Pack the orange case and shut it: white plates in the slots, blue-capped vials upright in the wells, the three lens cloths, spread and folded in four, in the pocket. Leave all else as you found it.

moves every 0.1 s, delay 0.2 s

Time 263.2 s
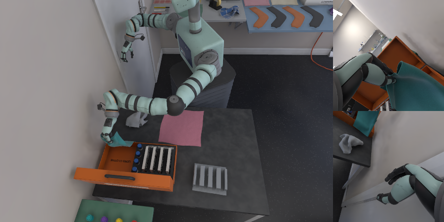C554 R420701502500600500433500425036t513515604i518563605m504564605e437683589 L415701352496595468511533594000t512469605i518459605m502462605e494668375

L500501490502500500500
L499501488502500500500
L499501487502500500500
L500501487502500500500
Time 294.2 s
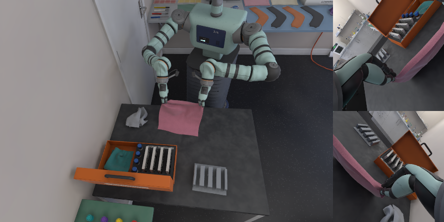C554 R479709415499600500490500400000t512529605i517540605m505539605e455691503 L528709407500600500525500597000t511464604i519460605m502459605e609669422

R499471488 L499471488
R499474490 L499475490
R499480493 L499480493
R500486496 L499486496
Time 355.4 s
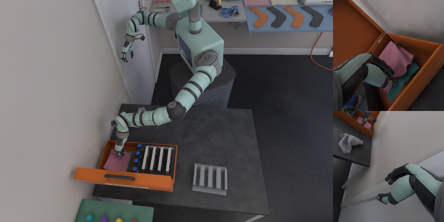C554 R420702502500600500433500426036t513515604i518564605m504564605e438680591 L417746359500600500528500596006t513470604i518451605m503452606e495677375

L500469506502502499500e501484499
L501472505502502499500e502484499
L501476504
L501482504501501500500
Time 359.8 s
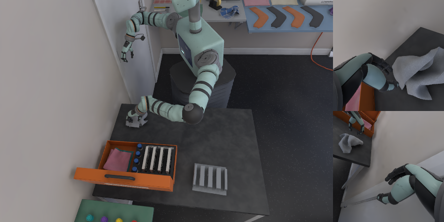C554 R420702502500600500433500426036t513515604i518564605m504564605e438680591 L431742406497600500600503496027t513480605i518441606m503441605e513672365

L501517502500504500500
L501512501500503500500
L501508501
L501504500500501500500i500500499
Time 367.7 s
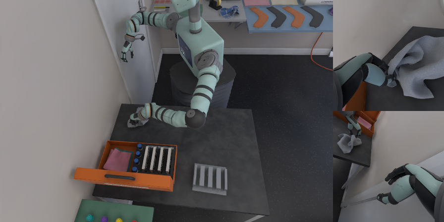C554 R420702502500600500433500426036t513515604i518564605m504564605e438680591 L431746407489599501599511489000t514464603i517453605m504454605e515676364

L501472504500494497500t501484493
L500472503500492497500
L500472504500492497500
L500472504500493497500
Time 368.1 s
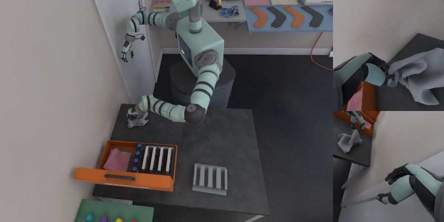C554 R420702502500600500433500426036t513515604i518564605m504564605e438680591 L431734408493600501600507496000t514464603i518453605m503454605e514669365

L501472504500493497500
L501473504500493498500
L500476504500494498500
L500480503500495498500
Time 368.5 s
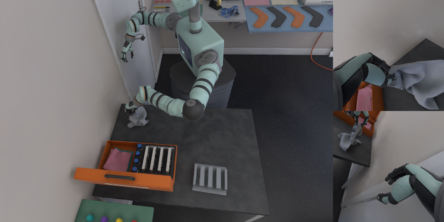C554 R420702502500600500433500426036t513515604i518564605m504564605e438680591 L431723410497600500600503507000t514464603i518453605m503454605e512662366

L501485502500496498500e496488503
L501489502500497499500
hold
hold
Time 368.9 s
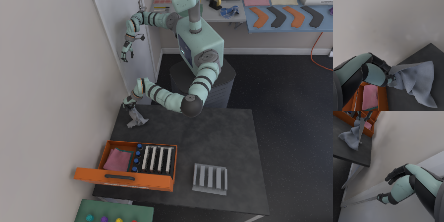C554 R420702502500600500433500426036t513515604i518564605m504564605e438680591 L431715411500600500599500514000t514464603i518453605m503454605e511657367

hold
hold
hold
hold
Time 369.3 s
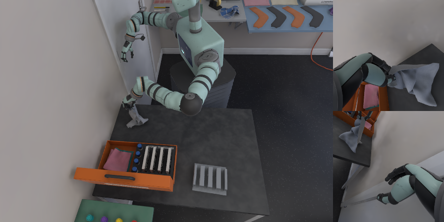C554 R420702502500600500433500426036t513515604i518564605m504564605e438680591 L431715411500600500599500515000t514464603i518453605m503454605e511657367

hold
hold
hold
hold
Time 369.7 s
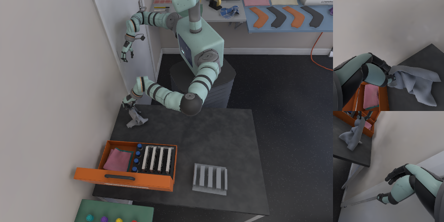C554 R420702502500600500433500426036t513515604i518564605m504564605e438680591 L431715411500600500599500515000t514464603i518453605m503454605e511657367

hold
hold
hold
hold
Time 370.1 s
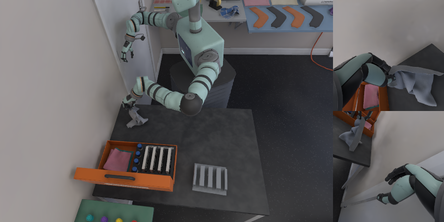C554 R420702502500600500433500426036t513515604i518564605m504564605e438680591 L431715411500600500599500515000t514464603i518453605m503454605e511657367

hold
hold
hold
hold
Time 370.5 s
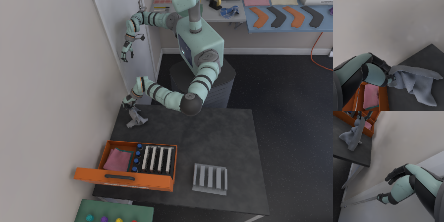C554 R420702502500600500433500426036t513515604i518564605m504564605e438680591 L431715411500600500599500515000t514464603i518453605m503454605e511657367

hold
L501492501500499500500
L501484502500498500500
L502477504500496500500
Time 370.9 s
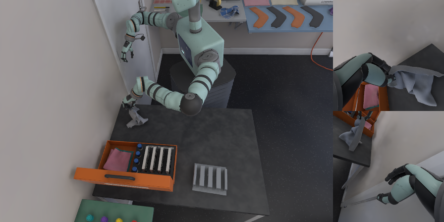C554 R420702502500600500433500426036t513515604i518564605m504564605e438680591 L431714411500600500599500515000t514464603i518453605m503454605e511656367

L502471505500495500500
L501468505500494500500
L501468505500494500500
L501468505500495500500
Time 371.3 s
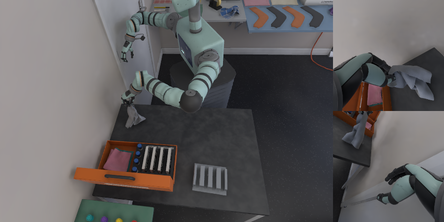C554 R420702502500600500433500426036t513515604i518564605m504564605e438680591 L431704413500600500598500522000t514464603i518453605m503454605e510650369

L501468504499495500500
L501469504499495500500
L501468505500495500500
L501468505500495500500
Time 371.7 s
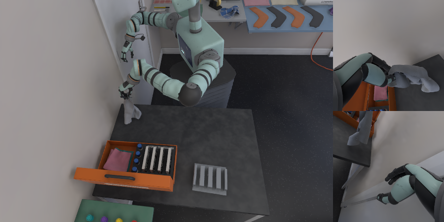C554 R420702502500600500433500426036t513515604i518564605m504564605e438680591 L431690414500600500596500529000t514464603i518453605m503454605e509643371

L501468505500495500500
L500468504500495500500
L500469504500496500500
L500472504500496500500
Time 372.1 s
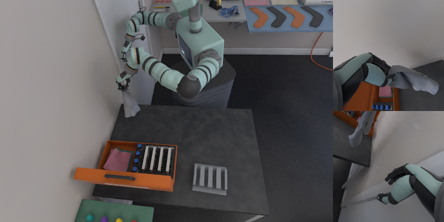C554 R420702502500600500433500426036t513515604i518564605m504564605e438680591 L431677417500600500593500537000t514464603i518453605m503454605e508636375

L500475503500496500500
L501481502
L501487502500499500500
L501492501
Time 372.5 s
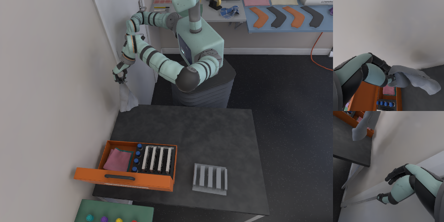C554 R420702502500600500433500426036t513515604i518564605m504564605e438680591 L430665418500600500591500542000t514464603i518453605m503454605e507630378

hold
hold
hold
hold
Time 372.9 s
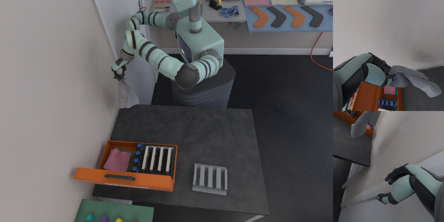C554 R420702502500600500433500426036t513515604i518564605m504564605e438680591 L430663418500600500591500542000t514464603i518453605m503454605e507630379

hold
hold
B499500502
B495502512
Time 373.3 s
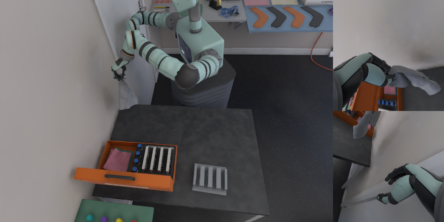C554 R420702502500600500433500426036t513515604i518564605m504564605e438680591 L430663418500600500591500542000t514464603i518453605m503454605e507630379

B489505527
B483508541
B478510553
B474511562
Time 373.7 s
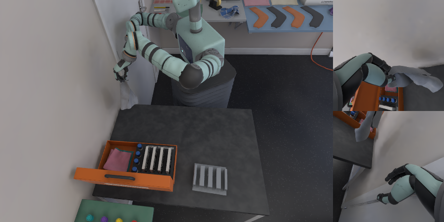C554 R422702496500600500438500422036t513515604i518564605m504564605e436680583 L437664413501600500588499548000t514464603i518453605m503454605e522630377

B472512568
B471512569
B472511566
B475510560
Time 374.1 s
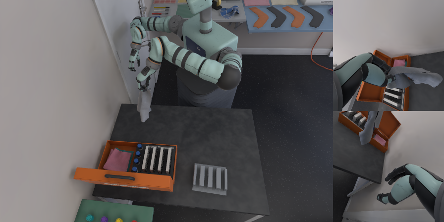C554 R439701474500600500454500411036t513515604i518564605m504564605e434680561 L470663395500600500577500564000t514464603i518453605m503454605e559630376

B479509550
B485507537
B491504521
B496502510
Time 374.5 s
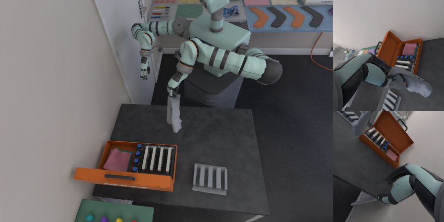C554 R455701458499600500470500405036t513515604i518564605m504564605e435680545 L499663386500600500565500576000t514464603i518453605m503454605e587630381

B495504512
B490508525
B484512540
B479516553
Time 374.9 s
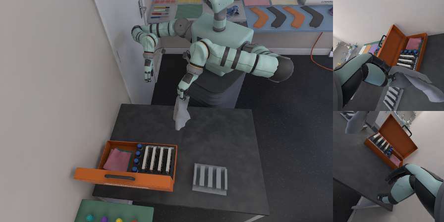C554 R459702453500600500474500403036t513515604i518564605m504564605e437680539 L506664383501600500561499579000t514464603i518453605m503454605e597630383

L509497501 B475519562
B472520567
B472520569
B473520567
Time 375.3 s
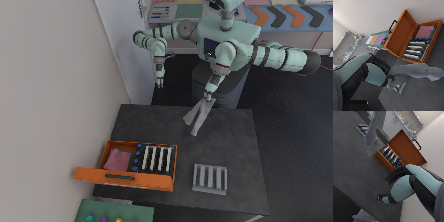C554 R479701441500600500488500401036t513515604i518564605m504564605e442680523 L536663378500600500549500587000t514464603i518453605m503454605e622630390

B475518561
B479515552
B484512539
B490508524
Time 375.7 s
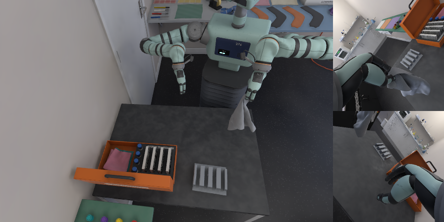C554 R510701427500600500511500401036t513515604i518564605m504564605e457680498 L579663379500600500529500596000t513464603i518453605m503454605e662630411

B496503510
hold
hold
hold
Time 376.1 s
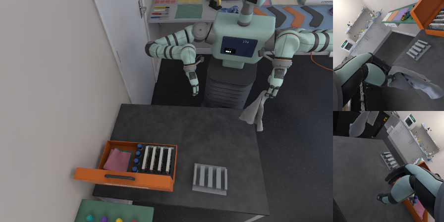C554 R519701425499600500517500401036t513515604i518564605m504564605e461681494 L591663381500600500523500597000t513464603i518453605m503454605e669630416

hold
hold
hold
hold
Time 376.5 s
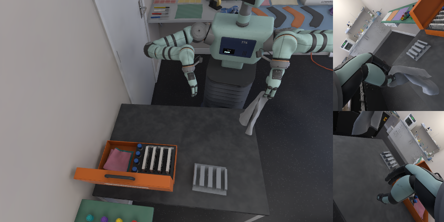C554 R518702425500600500517500401036t513515604i518564605m504564605e460680494 L590663381500600500523500597000t513464603i518453605m503454605e669630416

hold
hold
hold
hold
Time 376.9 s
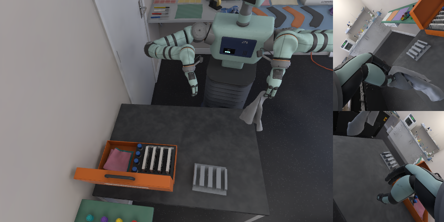C554 R518702425500600500517500401036t513515604i518564605m504564605e460680494 L590663380500600500523500597000t513464603i518453605m503454605e669630416

hold
hold
hold
hold
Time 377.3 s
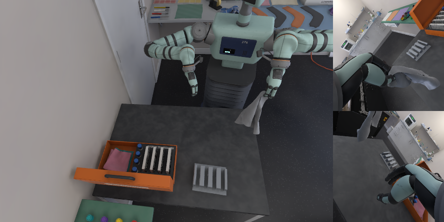C554 R518702425500600500517500401036t513515604i518564605m504564605e460680494 L590663381500600500523500597000t513464603i518453605m503454605e669630416

hold
hold
hold
hold
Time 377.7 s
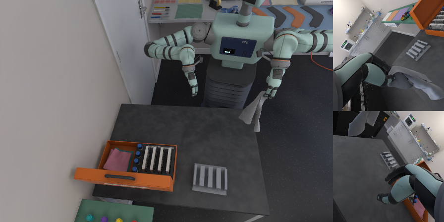C554 R518702425500600500517500401036t513515604i518564605m504564605e460680494 L590663381500600500523500597000t513464603i518453605m503454605e669630416

hold
hold
hold
hold
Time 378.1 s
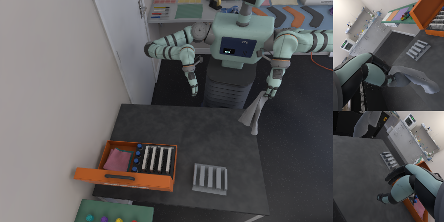C554 R518702425500600500517500401036t513515604i518564605m504564605e460680494 L590663381500600500523500597000t513464603i518453605m503454605e669630416

hold
hold
hold
hold
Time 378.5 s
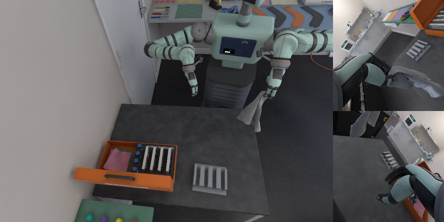C554 R518702425500600500517500401036t513515604i518564605m504564605e460680494 L590663381500600500523500597000t513464603i518453605m503454605e669630416

hold
hold
hold
hold
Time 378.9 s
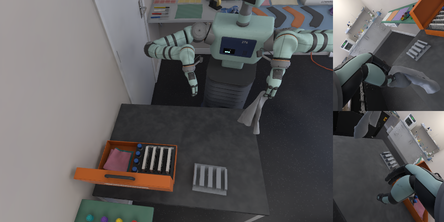C554 R518702425500600500517500401036t513515604i518564605m504564605e460680494 L590663381500600500523500597000t513464603i518453605m503454605e669630416

hold
hold
hold
hold
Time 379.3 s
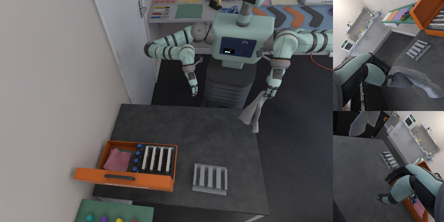C554 R518702425500600500517500401036t513515604i518564605m504564605e460680494 L590663381500600500523500597000t513464603i518453605m503454605e669630416

hold
hold
hold
hold
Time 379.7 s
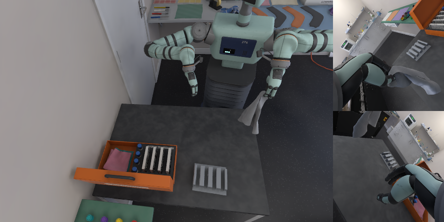C554 R518702425500600500517500401036t513515604i518564605m504564605e460680494 L590663381500600500523500597000t513464603i518453605m503454605e669630416

hold
hold
hold
hold
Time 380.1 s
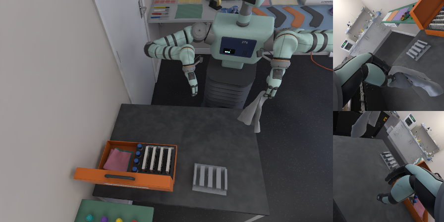C554 R518702425500600500517500401036t513515604i518564605m504564605e460680494 L590663381500600500523500597000t513464603i518453605m503454605e669630416

hold
hold
hold
hold
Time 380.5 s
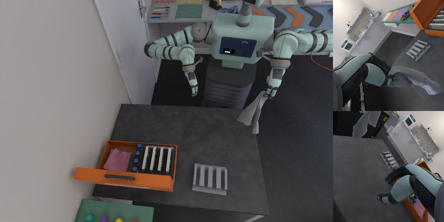C554 R518702425500600500517500401036t513515604i518564605m504564605e460680494 L590663381500600500523500597000t513464603i518453605m503454605e669630416

hold
hold
hold
hold
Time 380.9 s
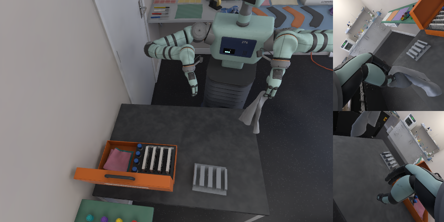C554 R518702425500600500517500401036t513515604i518564605m504564605e460680494 L590663381500600500523500597000t513464603i518453605m503454605e669630416

hold
hold
hold
hold
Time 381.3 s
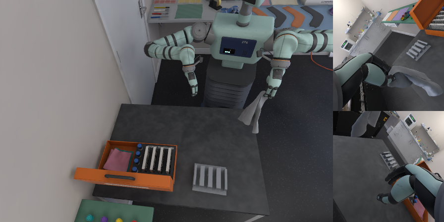C554 R518702425500600500517500401036t513515604i518564605m504564605e460680494 L590663381500600500523500597000t513464603i518453605m503454605e669630416

hold
hold
hold
hold
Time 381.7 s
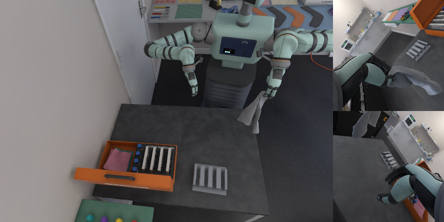C554 R518702425500600500517500401036t513515604i518564605m504564605e460680494 L590663381500600500523500597000t513464603i518453605m503454605e669630416

hold
hold
hold
hold
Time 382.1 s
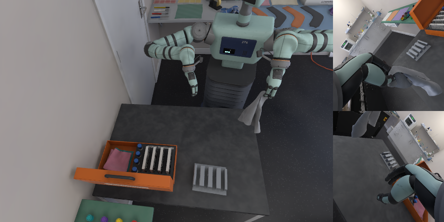C554 R518702425500600500517500401036t513515604i518564605m504564605e460680494 L590663381500600500523500597000t513464603i518453605m503454605e669630416

hold
hold
hold
hold
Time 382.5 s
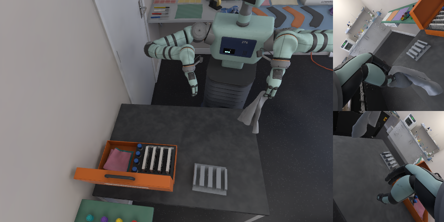C554 R518702425500600500517500401036t513515604i518564605m504564605e460680494 L590663381500600500523500597000t513464603i518453605m503454605e669630416

hold
hold
hold
hold
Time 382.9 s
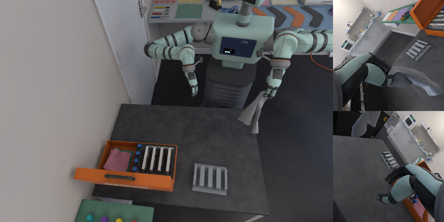C554 R518702425500600500517500401036t513515604i518564605m504564605e460680494 L590663381500600500523500597000t513464603i518453605m503454605e669630416

hold
hold
hold
hold
hold
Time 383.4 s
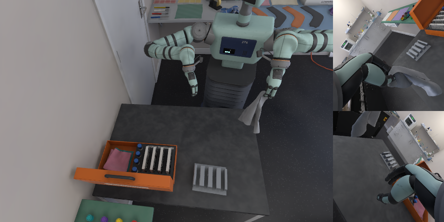C554 R518702425500600500517500401036t513515604i518564605m504564605e460680494 L590663381500600500523500597000t513464603i518453605m503454605e669630416

hold
hold
hold
hold
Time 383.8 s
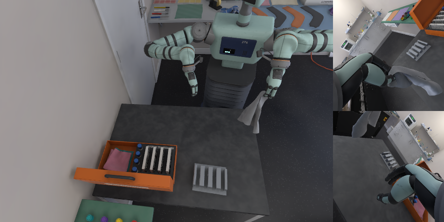C554 R518702425500600500517500401036t513515604i518564605m504564605e460680494 L590663381500600500523500597000t513464603i518453605m503454605e669630416

L495499501
L487499501
L479500502
L473500502
L471500502
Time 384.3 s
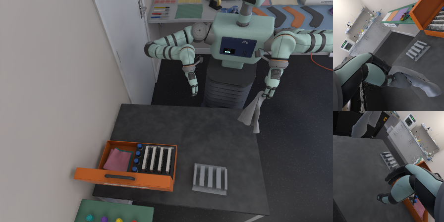C554 R518702425500600500517500401036t513515604i518564605m504564605e460680494 L586663381500600501523500597000t513464603i518453605m503454605e664629414

L471500502
L472501502
L473501502
L473500502
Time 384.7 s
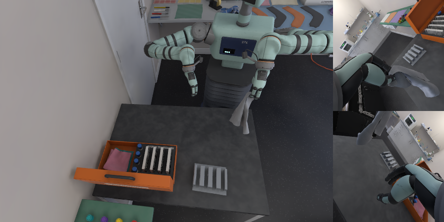C554 R518702425500600500517500401036t513515604i518564605m504564605e460680494 L575664381500600501523499597000t513464603i518453605m503454605e655628413

L472500502
L472500502
L472500501
L472501502
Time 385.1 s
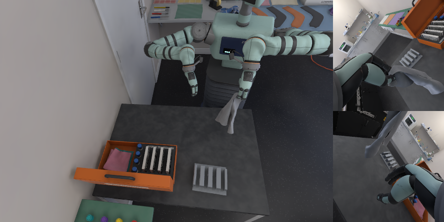C554 R518702425500600500517500401036t513515604i518564605m504564605e460680494 L560665382500600501523499597000t513464603i518453605m503454605e639628412

L473501502
L475500502
L479500502
L485499501
